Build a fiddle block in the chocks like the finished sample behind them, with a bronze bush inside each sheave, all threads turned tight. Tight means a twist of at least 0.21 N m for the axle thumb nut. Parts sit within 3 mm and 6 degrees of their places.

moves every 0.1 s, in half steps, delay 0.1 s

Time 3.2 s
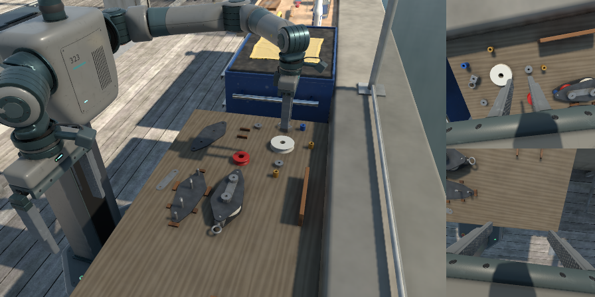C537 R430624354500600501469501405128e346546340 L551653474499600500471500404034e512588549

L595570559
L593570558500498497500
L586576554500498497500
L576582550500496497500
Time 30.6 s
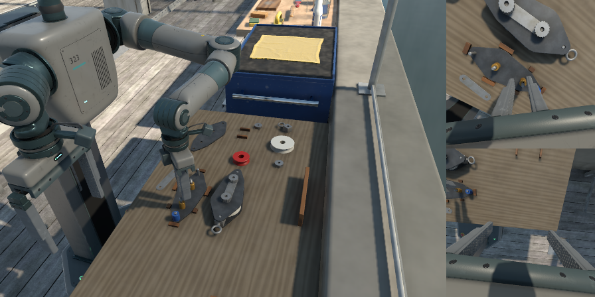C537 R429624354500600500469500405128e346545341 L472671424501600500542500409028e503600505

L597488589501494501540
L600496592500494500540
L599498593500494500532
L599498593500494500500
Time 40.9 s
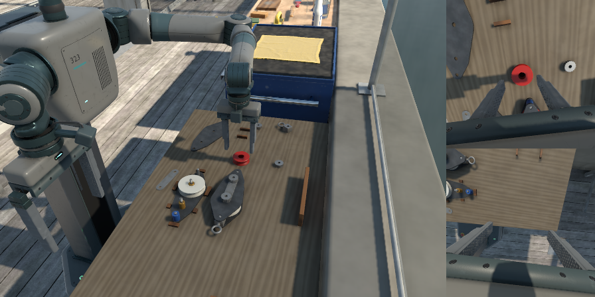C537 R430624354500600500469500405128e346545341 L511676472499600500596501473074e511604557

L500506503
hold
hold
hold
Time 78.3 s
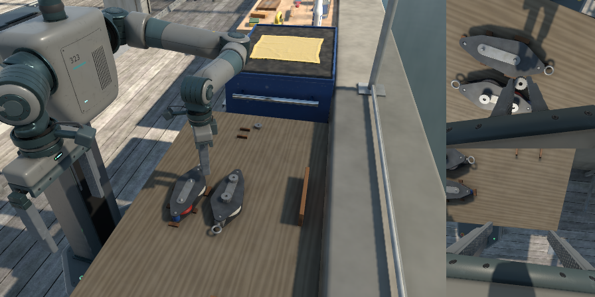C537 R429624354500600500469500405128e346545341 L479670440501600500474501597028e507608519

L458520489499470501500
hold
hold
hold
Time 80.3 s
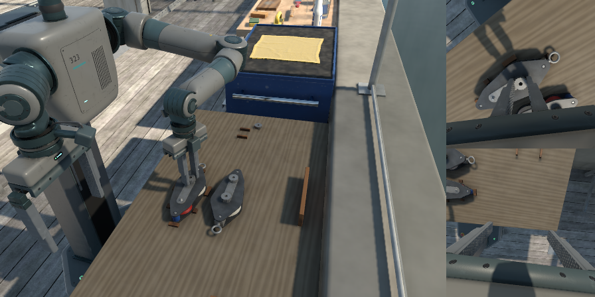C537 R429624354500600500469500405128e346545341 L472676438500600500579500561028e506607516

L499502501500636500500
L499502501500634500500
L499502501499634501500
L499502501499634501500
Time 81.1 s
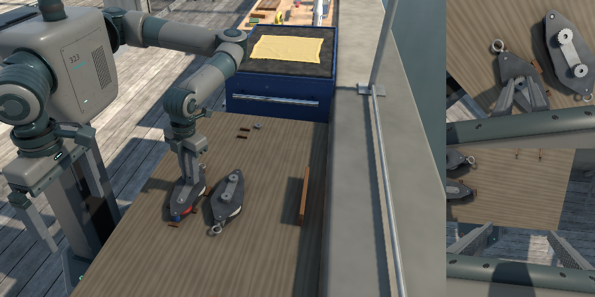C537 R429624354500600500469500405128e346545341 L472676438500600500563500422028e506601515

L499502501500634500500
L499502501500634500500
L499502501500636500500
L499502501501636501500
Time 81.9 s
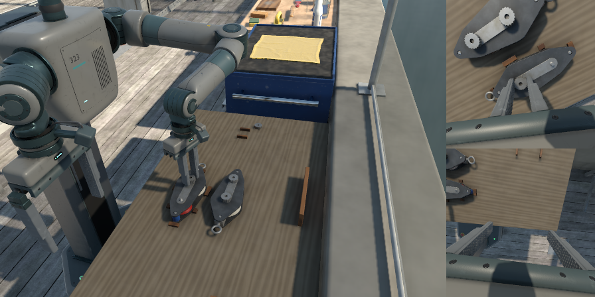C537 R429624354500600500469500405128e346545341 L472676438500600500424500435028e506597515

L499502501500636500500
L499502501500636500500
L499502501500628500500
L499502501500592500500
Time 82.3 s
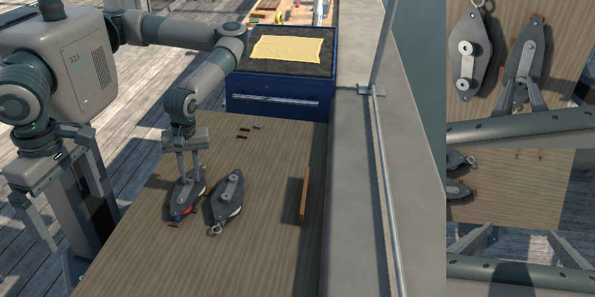C537 R429624354500600500469500405128e346545341 L472676438500600500400500507028e506596515

hold
hold
hold
L499502501500502500500
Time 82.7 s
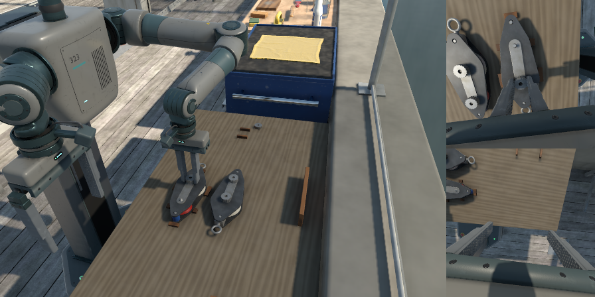C537 R429624354500600500469500405128e346545341 L472676438500600500404500528028e506595515

hold
L499502501500476500510
L499502501500432500500e498504496
L499502501500390500500
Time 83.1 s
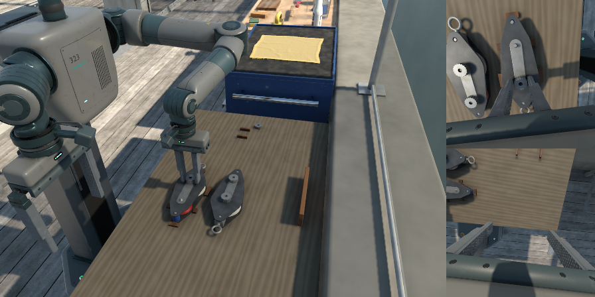C537 R429624354500600500469500405128e346545341 L472677438500600500401500515038e506596514

L497498503500368500500
L497496503500360500500
L499496504500358500500
L500498503500356500500
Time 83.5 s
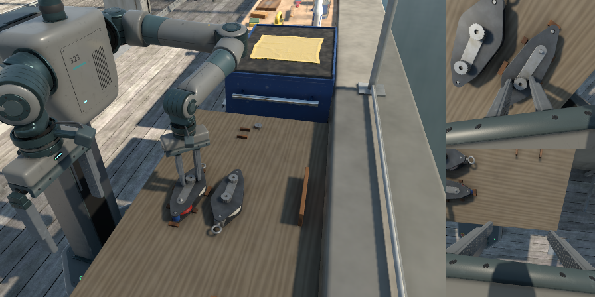C537 R429624354500600500469500405128e346545341 L472677438500600500419500441038e506597515

L500498503500356500500
L499498501500356500500
L497498503500356500500
L497498503500356500500e499508499
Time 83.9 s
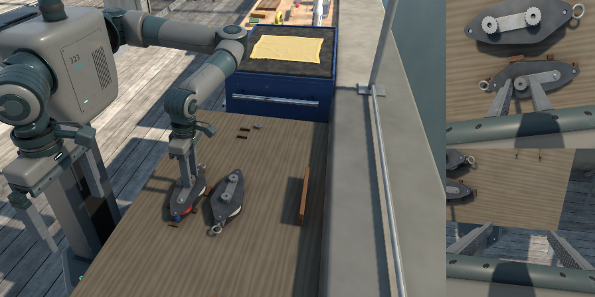C537 R430624354500600500469500405128e346545341 L472677438500600500490500401038e506599515

L497498503501356499500
L500496503501356499500
L499498501500356500500
L499496501499358499500
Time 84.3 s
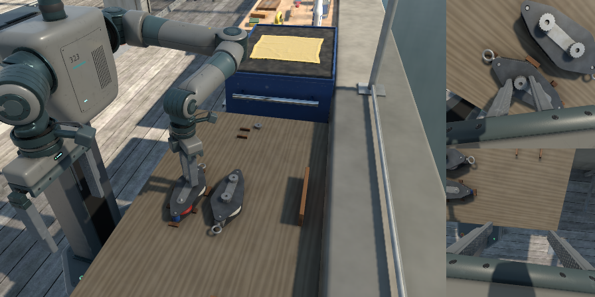C537 R429624354500600500469500405128e346544341 L472676438500600501567501426038e506601515

L499498501499358499500
L500498503500358500500
L500498503500356500500
L500496503500356500500
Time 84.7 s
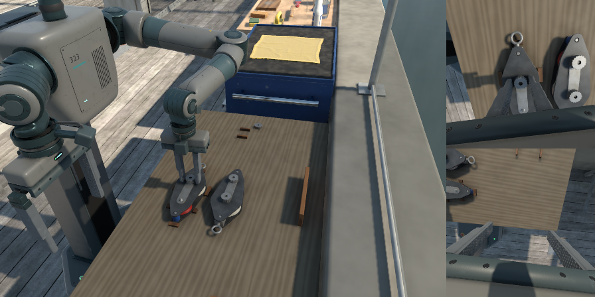C537 R429624354500600500469500405128e346544341 L472676438499600500600501499038e506604516

L497498503501356499500
L497498503501406499462
L499498501500494500500
L499498501499576499500
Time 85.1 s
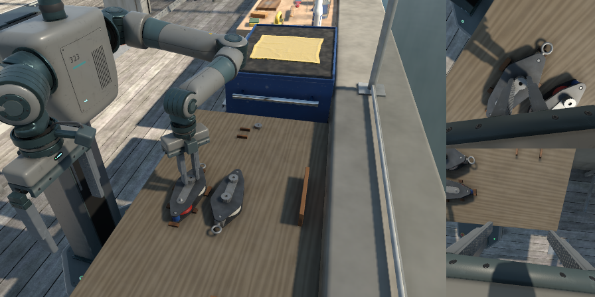C537 R430624354500600500469500405128e346544341 L472676438500600501585500553028e506606516

L499498501499624499500
L499498501500640500500
L499498501500642500500
L499498501500642500500
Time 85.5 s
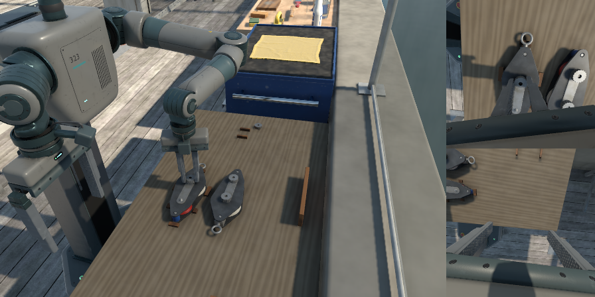C537 R430624354500600500469500405128e346544341 L472676438500600501598500482028e506603515

L499498501499644501500
L499498501499644501500
L499498501499644501500
L499498501500644500500
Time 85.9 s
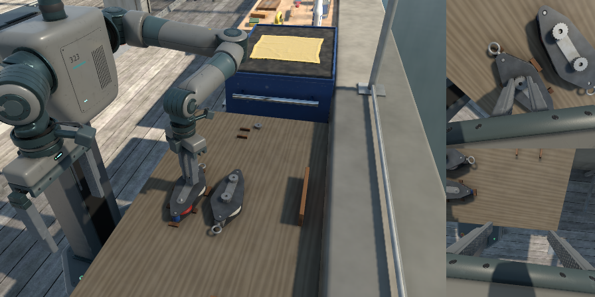C537 R430624354500600500469500405128e346544341 L472676438500600500553500415028e506601515

L499498501500644500500
L499498501500644500500
L499498501500644500500
L499498501500644500500
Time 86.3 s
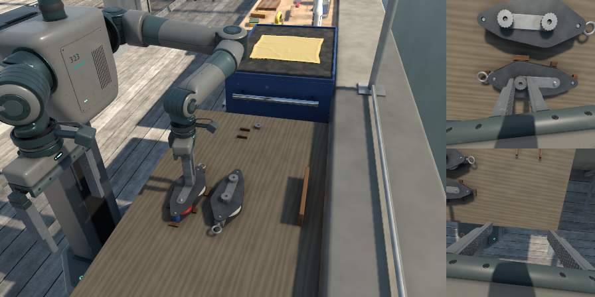C537 R430624354500600500469500405128e346544341 L472676438500600500472500404027e506599515

L499498501500644500500
L499498501500644500500
L499498501500644500500
L499498501500644500500
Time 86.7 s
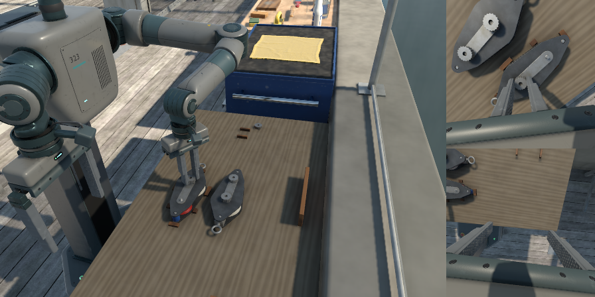C537 R430624354500600500469500405128e346544341 L472676438500600500410500456027e506597515

L499498501500642500500
L499498501500618500500
L499498501500574500500
hold
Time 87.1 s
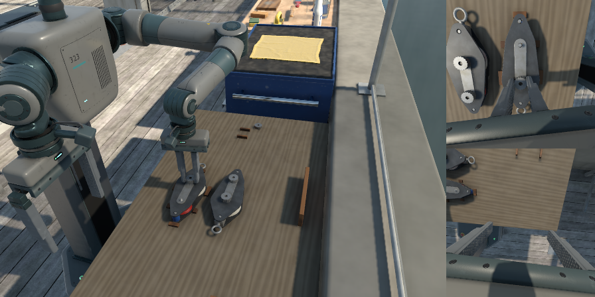C537 R429624354500600500469500405128e346544341 L472677438500600501403500524027e506595514

hold
hold
hold
L499498501500454500510
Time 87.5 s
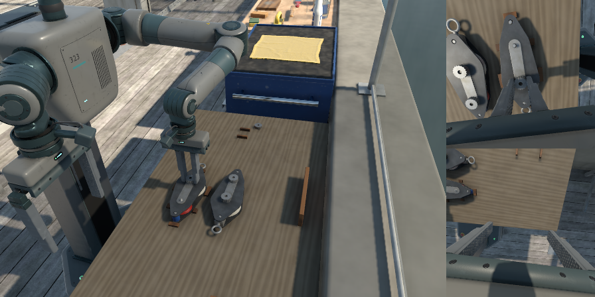C537 R430624354500600500469500405128e346544341 L472677438500600501404500528027e506595514

L499498501500408500500e500502500
L499498504500372500500
L499498504499360499500
L499498504499358499500
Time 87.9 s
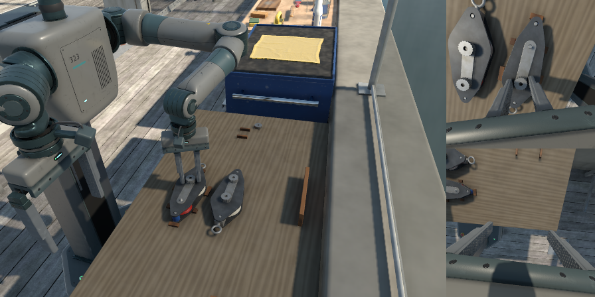C537 R429624354500600500469500405128e346544341 L472676438500600500405500468037e506596515

L499498501500358500500
L499498501500356500500
L499498501500356500500
L497498503500356500500
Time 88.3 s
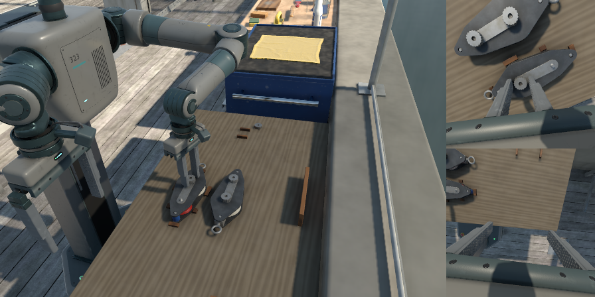C537 R430624354500600500469500405128e346544341 L472676438500600500460500408037e506598515

L497498503500356500500e500506500
L499498504500356500500
L500498503500356500500
L500498503500358500500
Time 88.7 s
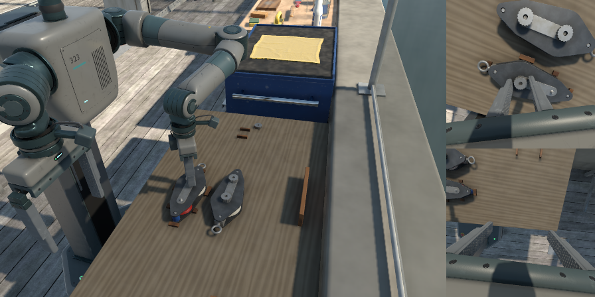C537 R430624354500600500469500405128e346545341 L472676438500600500541500409037e506599515

L499498501500358500500
L499498501500356500500
L499498501501356499500
L500500503501356499500
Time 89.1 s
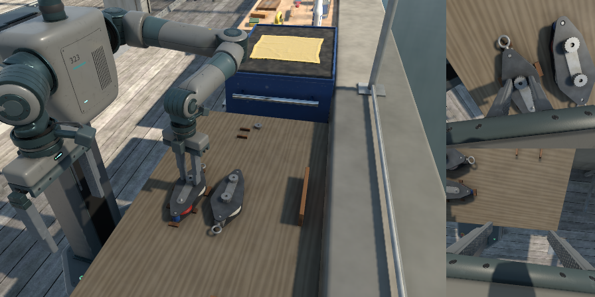C537 R430624354500600500469500405128e346545341 L472676438499600500595501469037e506602515

L500498503500356497500
L499498501499356499500
L497498503499358499500
L497500503500358500500
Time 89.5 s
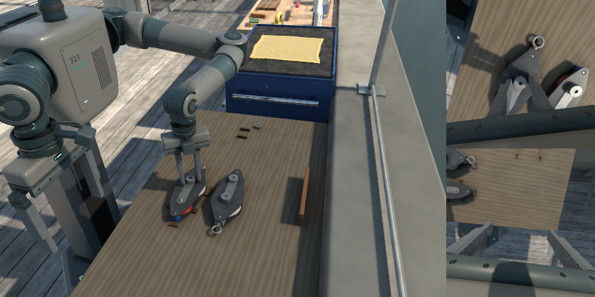C537 R430624354500600500469500405128e346545341 L472676438500600500587500550037e506605516

L499498504500372500462
L499498501500448500500
L499498501500538500500
L499498501500606500500
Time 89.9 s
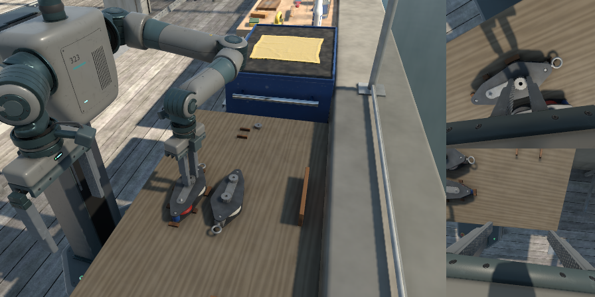C537 R430624354500600500469500405128e346545341 L472676438500600500561500580028e506607516

L499498501500634500500
L499498501500642500500
L499498501500642500500
L499498501500642500500
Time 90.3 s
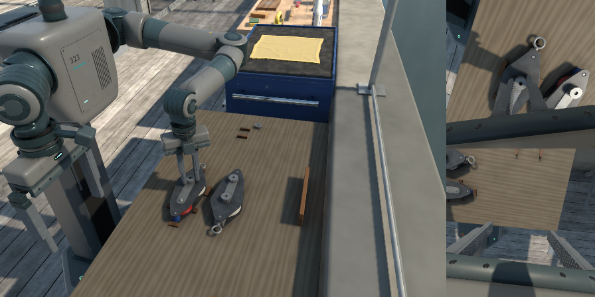C537 R430624354500600500469500405128e346545341 L472676438500600501599500513028e506604515

L499498501500644500500
L499498501499644501500
L499498501499644501500
L499498501499644501500
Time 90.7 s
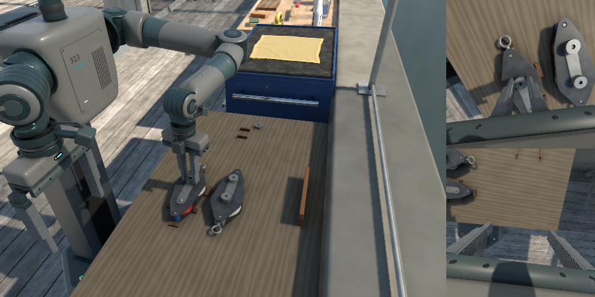C537 R430624354500600500469500405128e346545341 L472677438500600500576500435028e506601515

L499498501500644500500
L499498501500644500500
L499498501500644500500
L499498501500644500500
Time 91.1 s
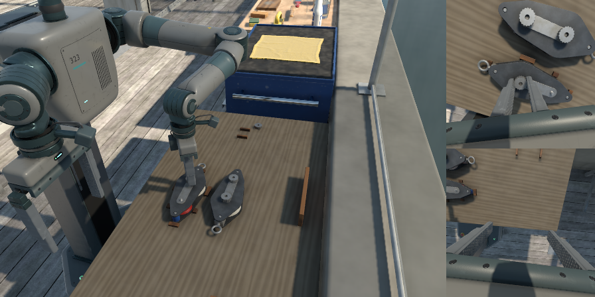C537 R430624354500600500469500405128e346545341 L472677438500600500503500400028e506599515

L499498501500644500500e500484497
L499498501500642500500
L499498501500642500500
L499498501500644500500
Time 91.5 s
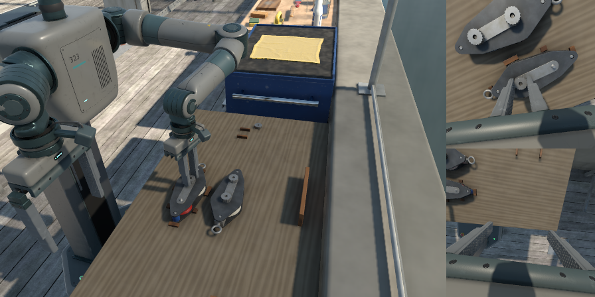C537 R429624354500600500469500405128e346544341 L472677438500600500428500430028e506597515

L499498501500644500500
L499498501500644500500
L499498501500636500500
L500498503500598500500
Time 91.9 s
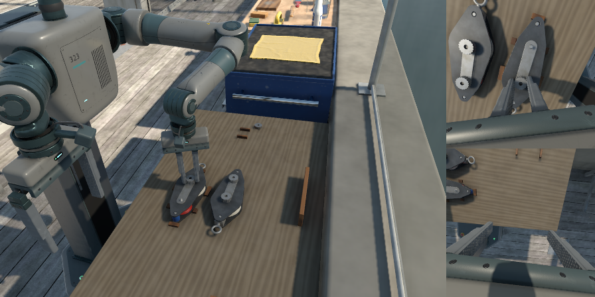C537 R430624354500600500469500405128e346544341 L472677438500600500400500506028e506595515

hold
hold
hold
L500498503500502500500
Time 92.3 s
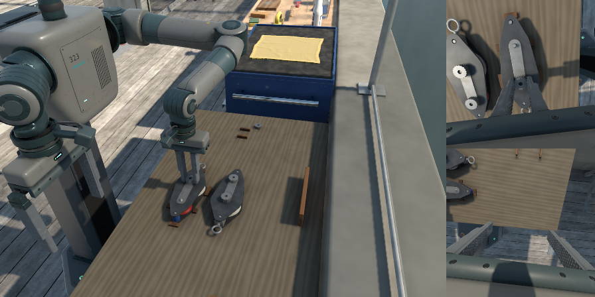C537 R429624354500600500469500405128e346544341 L472677438500600500404500528028e506595515

hold
hold
hold
L499498501500454500510
L499498501500406500500
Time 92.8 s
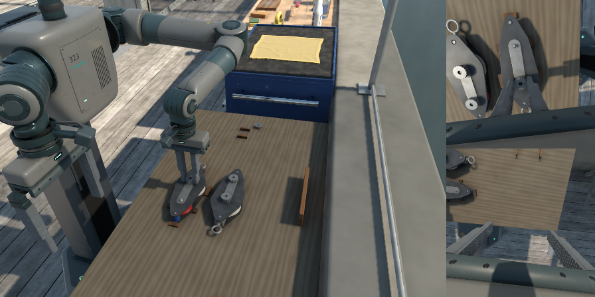C537 R429624354500600500469500405128e346544341 L472677438500600500404500528028e506595515

L499498501500372500500
L497498503500360500500
L497498503500358500500
L497498503500356500500e500506500
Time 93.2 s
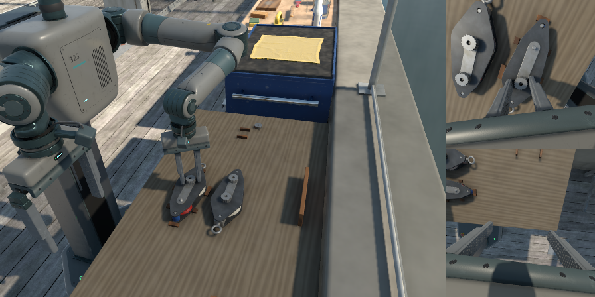C537 R430624354500600500469500405128e346544341 L472677438500600500409500459038e506597515

L499498504500356500500
L500498503500356500500
L500498503500356500500
L499498501500356500500
